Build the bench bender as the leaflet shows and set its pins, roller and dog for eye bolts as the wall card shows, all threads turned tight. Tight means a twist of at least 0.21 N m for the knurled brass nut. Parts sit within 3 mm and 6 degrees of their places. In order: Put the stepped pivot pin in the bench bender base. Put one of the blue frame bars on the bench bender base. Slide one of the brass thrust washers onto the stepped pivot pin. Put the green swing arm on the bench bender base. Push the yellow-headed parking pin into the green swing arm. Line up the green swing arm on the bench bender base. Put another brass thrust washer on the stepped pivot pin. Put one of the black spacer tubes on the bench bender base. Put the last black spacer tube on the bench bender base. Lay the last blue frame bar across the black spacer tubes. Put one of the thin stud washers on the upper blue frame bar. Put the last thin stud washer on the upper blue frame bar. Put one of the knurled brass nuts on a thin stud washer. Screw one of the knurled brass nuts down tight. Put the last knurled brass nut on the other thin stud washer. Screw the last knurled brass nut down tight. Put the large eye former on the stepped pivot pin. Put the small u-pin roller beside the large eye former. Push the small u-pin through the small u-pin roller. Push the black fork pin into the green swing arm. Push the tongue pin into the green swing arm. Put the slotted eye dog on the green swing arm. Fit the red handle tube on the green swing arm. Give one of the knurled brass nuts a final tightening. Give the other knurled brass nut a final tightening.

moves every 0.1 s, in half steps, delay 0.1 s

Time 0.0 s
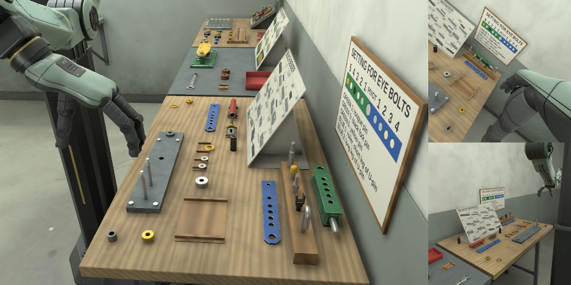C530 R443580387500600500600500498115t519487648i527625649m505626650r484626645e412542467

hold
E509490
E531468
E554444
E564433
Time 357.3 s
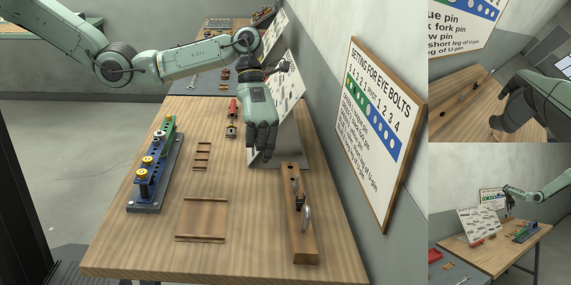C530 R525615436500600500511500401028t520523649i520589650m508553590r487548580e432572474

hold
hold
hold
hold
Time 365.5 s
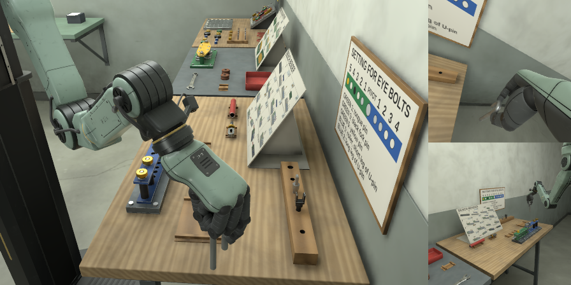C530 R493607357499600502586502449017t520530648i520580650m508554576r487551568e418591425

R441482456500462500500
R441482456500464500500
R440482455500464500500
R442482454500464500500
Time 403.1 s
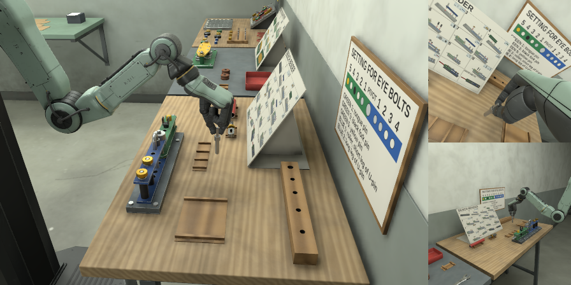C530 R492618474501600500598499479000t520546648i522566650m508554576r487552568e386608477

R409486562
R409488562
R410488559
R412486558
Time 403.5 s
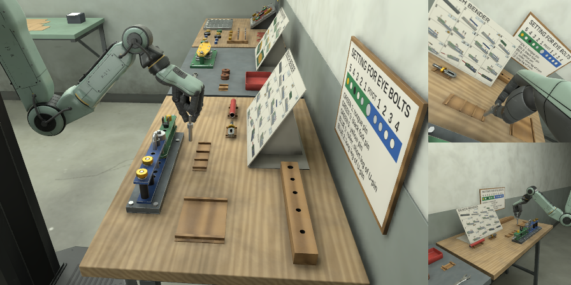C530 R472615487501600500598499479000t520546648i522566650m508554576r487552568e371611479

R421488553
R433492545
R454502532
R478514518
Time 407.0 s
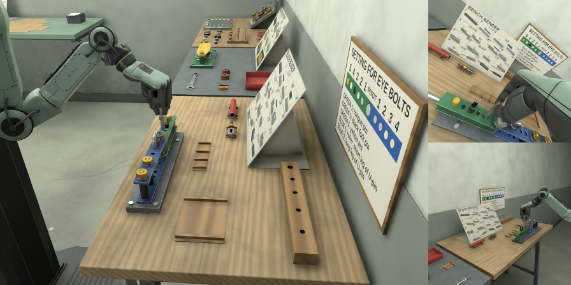C530 R453617499508600501598492479000t520546648i522567650m508554576r487552568e353611474

R501510497498498501500
R502510499
R500508500
R498508501
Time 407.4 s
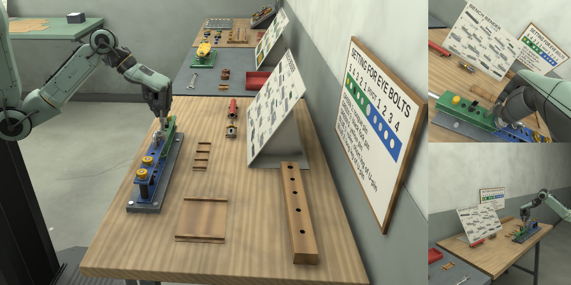C530 R453619499508600500598492480000t520546648i522567650m508554576r487552568e352611474

R498508501
R500508500
R500506500
hold
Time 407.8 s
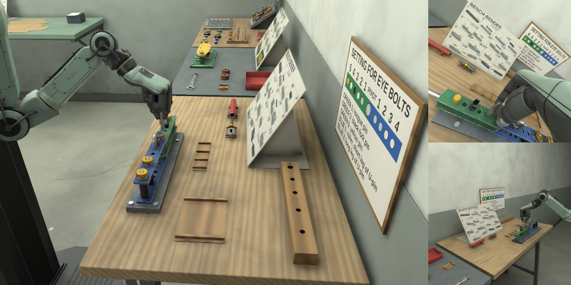C530 R453620499508600500598492480000t520546648i522567650m508554576r487552568e351611473

R500500500
hold
hold
R500516500
R500532500
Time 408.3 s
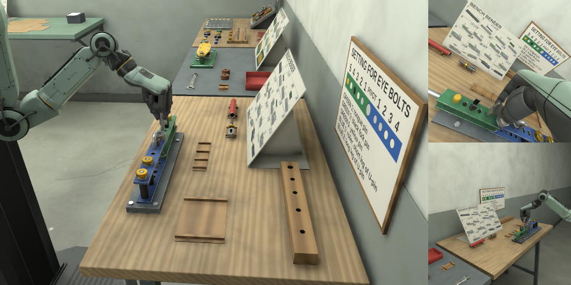C530 R453622499508600500598493480000t520546648i522567650m508554576r487552568e349611473

R500534500499500498500
R497530499
R497524499
R500516500t502509498i501490497
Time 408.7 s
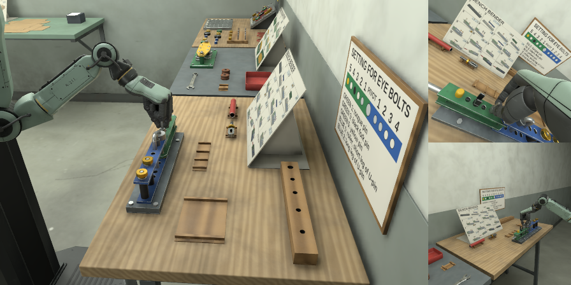C530 R453629499508600499598492480000t520546648i522567650m508554576r487552568e345610471

R500508500t501503499i501497499
R500502500t500500499i500501500
Rt500500499
Rt500499500i500501500
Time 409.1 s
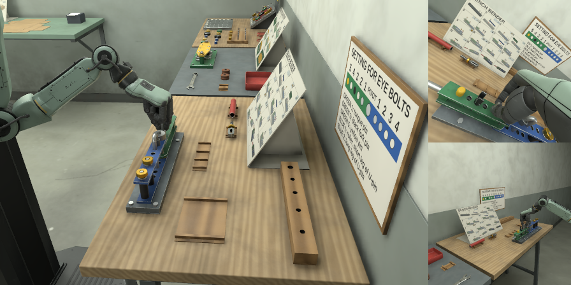C530 R453630499508600500598492480000t520545648i522568651m508554576r487552568e345610471

Rt500499500
Rt500497500i499503499
Rt500494500i499506499m500499503r500499503
Rm500499504r500499506
Rm500499509r500499506
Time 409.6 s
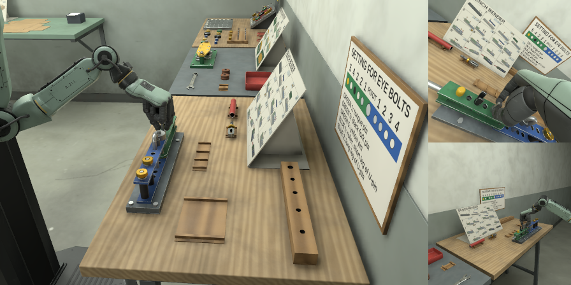C530 R453630499508600499598492480005t520539648i521573649m508553579r487551571e345610471

Ri500501501m500500505r500499506
Rr500498505
Rm500500503r500498505
hold
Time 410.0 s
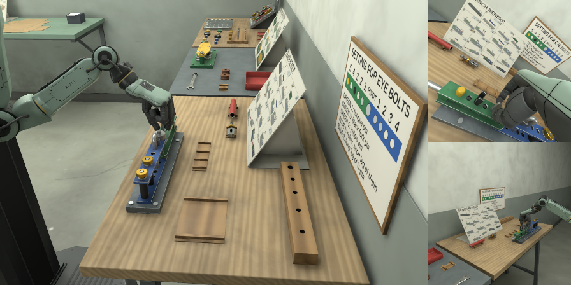C530 R453630499508600499598492480007t520538648i521575650m508553584r487549577e345610471

hold
R500484500m499500503
R500468500
R500464500m500500502
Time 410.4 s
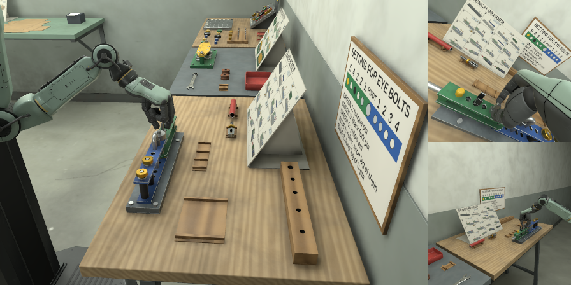C530 R453627499509600500598492480006t520538648i521574651m508553588r487548579e346610471

R500466500m500500501
R502474499m500500501
R500482500
hold
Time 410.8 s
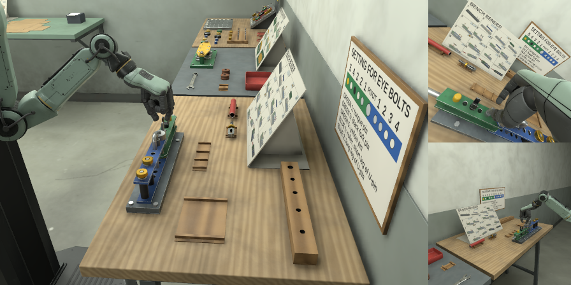C530 R453621499508600500598492480006t520538648i521574650m508553589r487548579e350611473

hold
hold
Rt500498501i500503500m500500501
Rt499488503i500515503m500501511
Rt499470503i500531502m498517540
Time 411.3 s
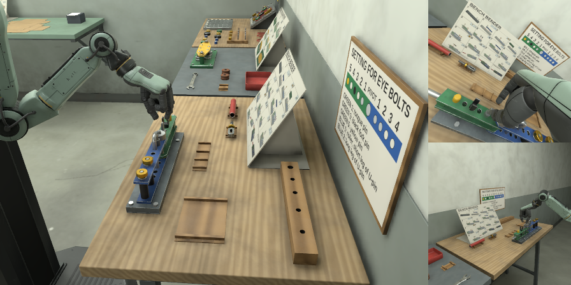C530 R453620499508600499598492480012t519535649i521579651m508553592r487548579e350611473

Rt500461500i504536500m497543555
Rt501461496i509535496m501568545
Ri507522496m502550520
Ri506511497m503529502
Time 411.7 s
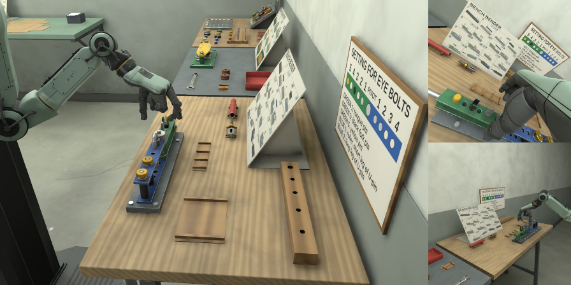C530 R453621499508600500598492480108t520491648i528622650m507613650r487548579e350611473

Rm501513499
Rt500499500
Ri500501500
hold
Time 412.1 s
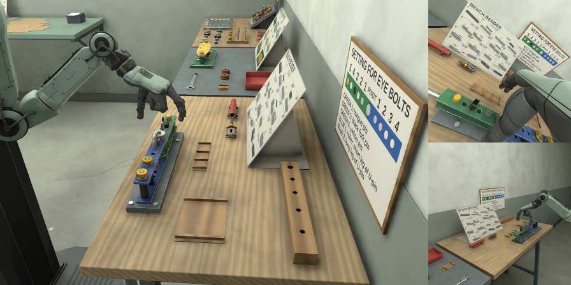C530 R453620499508600500598492480115t520487647i531625649m508626649r487548579e350611473

hold
hold
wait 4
R505484503t500508501i500493501m500496500
R513472506t500511501i500490501m500492500
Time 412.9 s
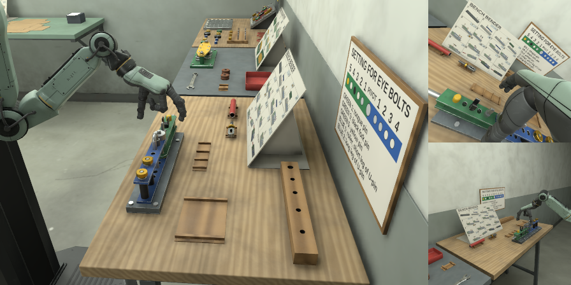C530 R453620499508600499598492480115t520487647i531625649m508626649r487548579e350611473

R523484511501498502500t500513501i500488501m500489501
R530500515t500511500i500490500m500489500
R533510517499498503500t500511500i500490500m500489500
R533512518t500511500i500489500m500489500
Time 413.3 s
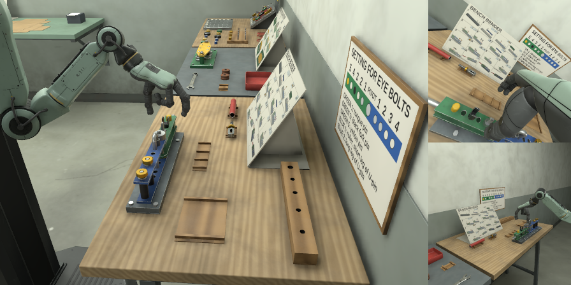C530 R459618502507600499598493481087t520504649i530609650m508611650r487548579e359611477

R533512518500498500500t500511500i500489500m500489500
R533514517t500511500i500489500m500489500
R533514517500498500500t500510500i500489500m500489500
R533514517501498502500t500510500i500489500m500489500
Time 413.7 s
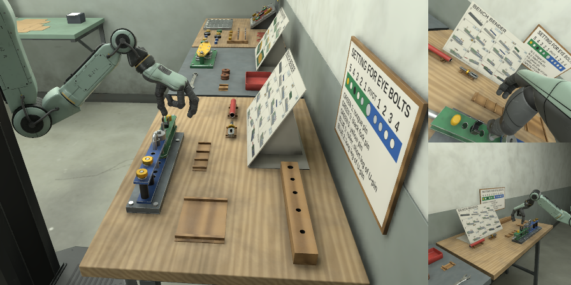C530 R467621506506600499598494483060t520518649i530595650m508597650r487548579e365611479

R535512518501498502500t500509500i500489500m500489500
R535512518t500509500i500495500m500489500
R533512517500498500500t500502500i500495500m500495500
R531512517t500503500m500496500
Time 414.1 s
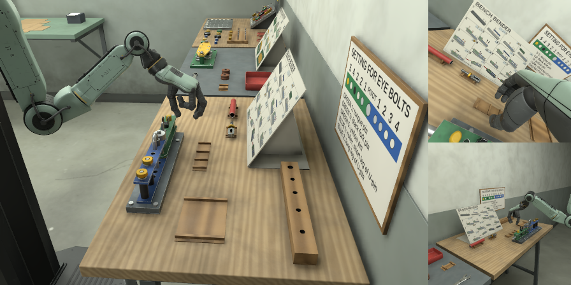C530 R474624509505600499599495484039t520527649i530586650m508585650r487548579e371611481

R531514517500498500500t500500499i500498500m500499500
R533514518t500505499i500497499m500497499r500500499
R535514516501498502500t500502500i500499500m500499500r500500501
R535512516t500502500i500498500m500499500r499500500
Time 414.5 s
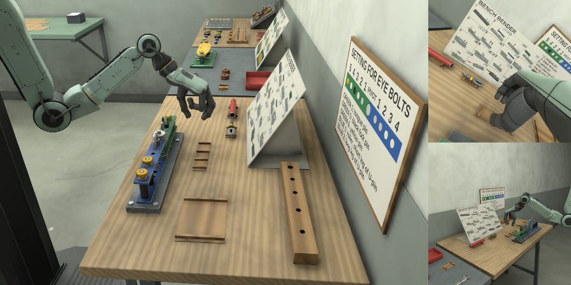C530 R481627513504600499599496485034t520529648i530582650m508583649r487548579e376610484

R533512517502498499500t500506499i500497499m500497499r500500498
R531512517502496499500t499500500i501500500m501500500r501500500
R533514517i500502500m500501500r500500501
R533512518501498502500m500502501
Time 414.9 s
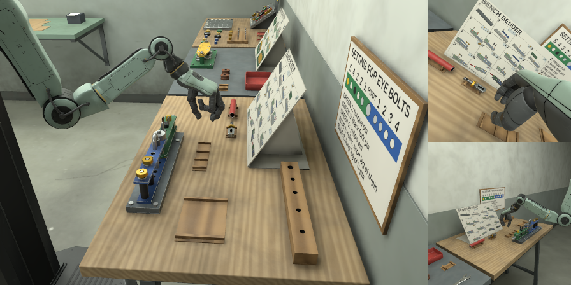C530 R490630517503600500599497488031t519531648i531581650m508582649r487548579e384608487

R533514518
R533512517500498500500
R533512517
R533512517500498500500
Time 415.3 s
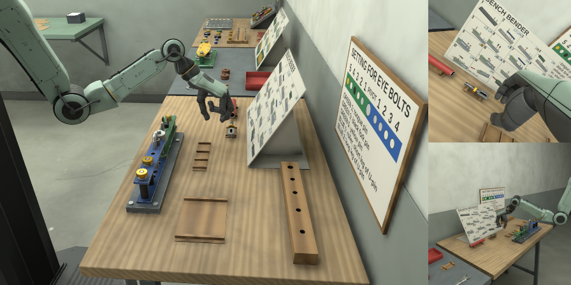C530 R496633521502600500599499489034t519530648i530583650m508583650r486548580e389606489

R533512517
R533514517501498502500
R533514518
R533514517500498500500
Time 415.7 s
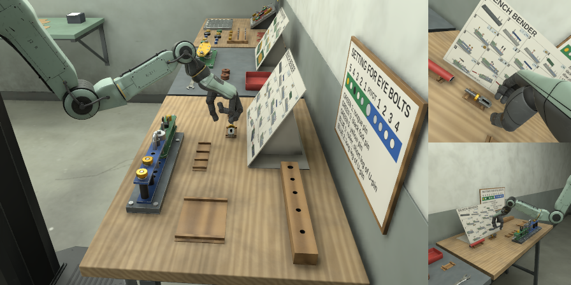C530 R505637525500600500600500490034t519530648i530583650m508583650r486548580e398603492

R530516515500498500500
R526518515
R515522508
R505520503
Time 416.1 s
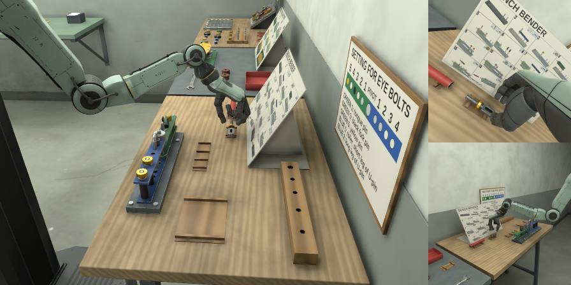C530 R510641528499600500600501491034t519530648i530583650m508583650r486548580e402601494

R500512500
hold
hold
R500500500
hold
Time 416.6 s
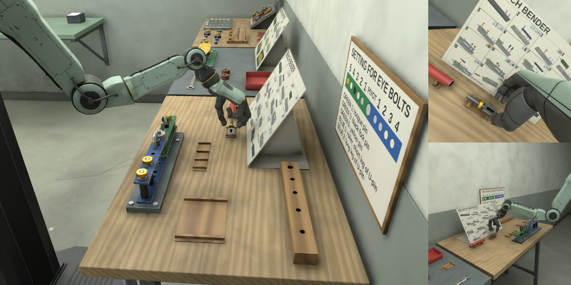C530 R510643528500600500600500491034t519530648i530583650m508583650r486548580e402601494

hold
R500514506500498500500
R502528512
R502530512
R501526508
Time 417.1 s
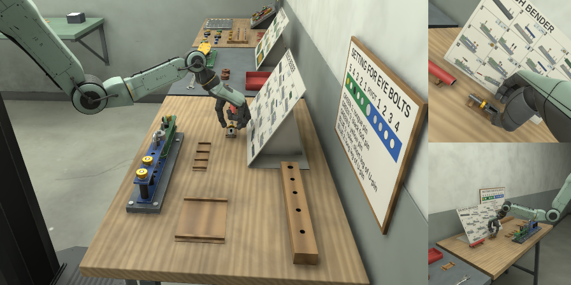C530 R510646530500600500600500492034t519530648i530583650m508583650r486548580e402601495

R499522504
R498518501
hold
R500502500
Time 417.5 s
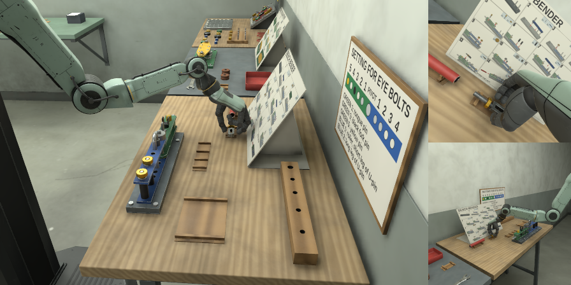C530 R510651531500600500600500492034t519530648i530583650m508583650r486548580e401601495

hold
Rt500503500i500497500m500497500
Rt500504500i500496500m500495500
Rt500504500i500496500m500495500
Rt500504500i500496500m500495500
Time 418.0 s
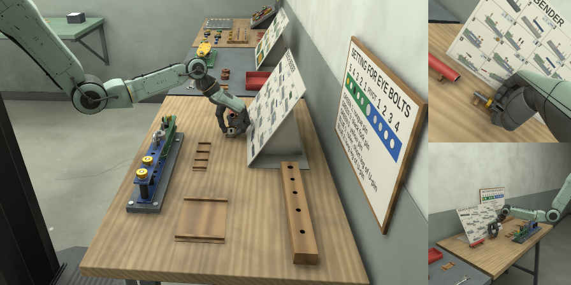C530 R510651531500600500600500492028t519533648i530580650m508579650r486548580e401601495

Rt500503500i500496500m500495500
Rt500503500i500496500m500495500
Rt500503500i500496500m500495500
Rt500499500i500496500m500500499
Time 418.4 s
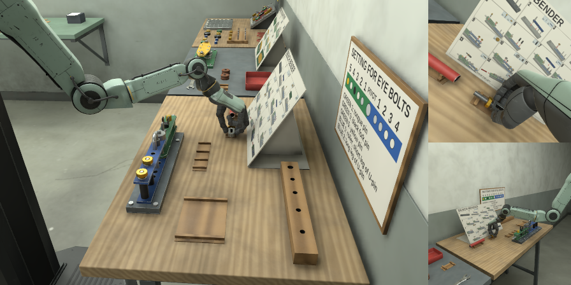C530 R511651531500600500600500492021t519535649i530576650m508575650r486548580e401601495

Ri500495500m500501499
Rt501506498i500498499m500496498r500500499
Rt501514496i499497498m500493498r500500496
Rt502519495i499495498m500491498
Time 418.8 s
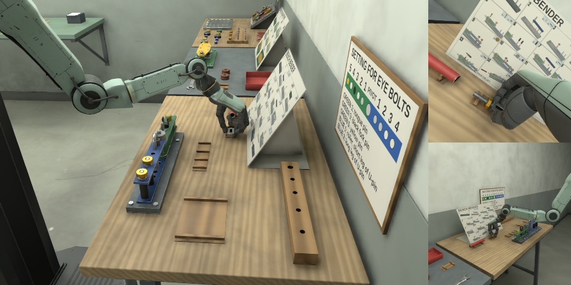C530 R510651531500600500600500492019t519535648i531573650m508573649r486548579e401601495

Ri499494498r500500496
Rt501516496m499492497r500500497
Ri499493498r500500497
Rr500501497
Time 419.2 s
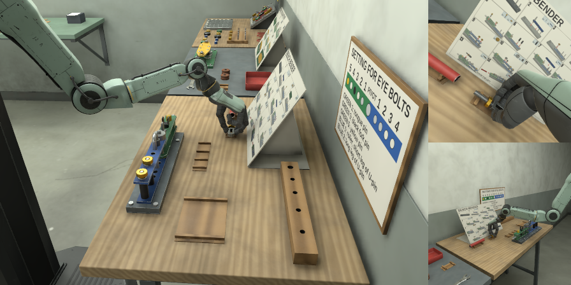C530 R510651531500600500600500492017t520537648i531573650m509573650r486549575e401601495

Rr500501497
R499492498
R497478499r500501497
R485468492
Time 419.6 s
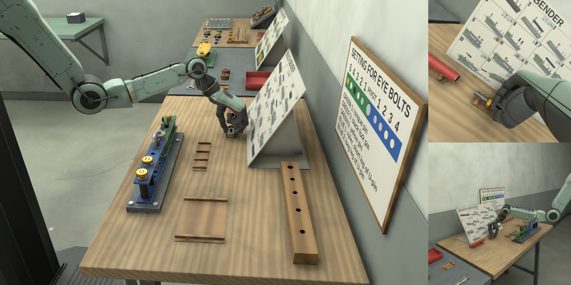C530 R510650531500600500600500492017t520537648i531573650m508573650r486550571e401601495

R464466480
R443464468r500501498
R428460460
R421458457
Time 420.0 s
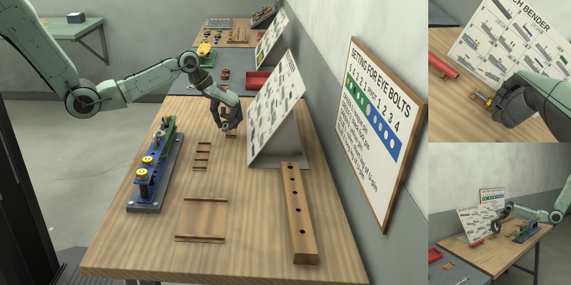C530 R503643527500600500600500492017t520537648i531573650m508573650r486551569e395604492

R420458455
R420458455
R418458455
R419458457
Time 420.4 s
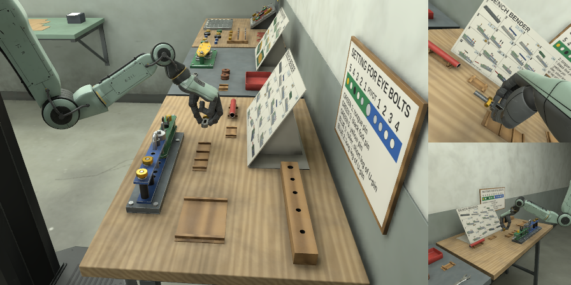C530 R483632516501600500600499492017t520537648i531573650m508573650r486551568e377610484

R419458457
R421460457
R425462457
R433466461
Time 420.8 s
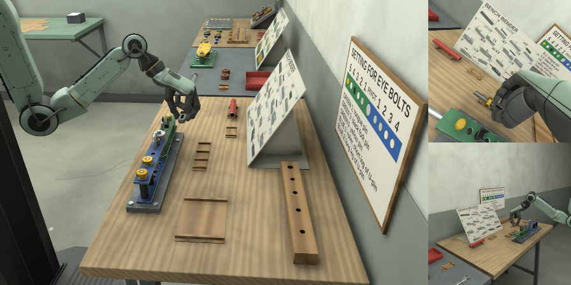C530 R467624508501600500600499492017t520537648i531573650m508573650r486551568e367611480

R444474470
R462488479
R482506489
R495514497
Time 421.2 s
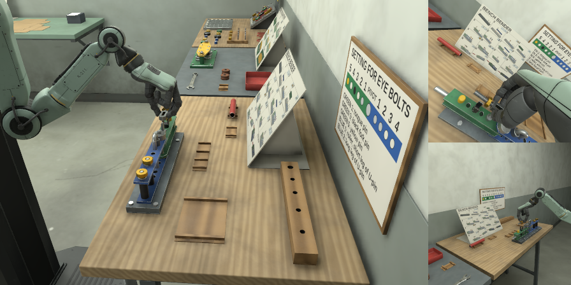C530 R454619501501600500600499492017t520537648i531573650m508573650r486551568e357611476

hold
R500500500t500515496
hold
hold
hold
